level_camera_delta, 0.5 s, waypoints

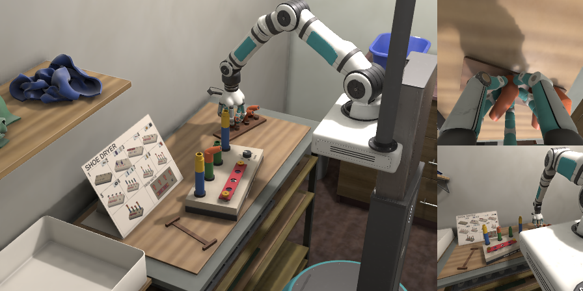R 59 1315 2310, 4 100 5, 97 -5 23, 26, tips 0 -21 146, 22 -7 146, 12 17 146, -12 17 147, -20 -7 147. Base. Camera 1370, 0 53 85, 100 0 0

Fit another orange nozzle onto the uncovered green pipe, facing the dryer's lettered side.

R447374384500471500486t500510495i483506491m490486490r511486490l518507490
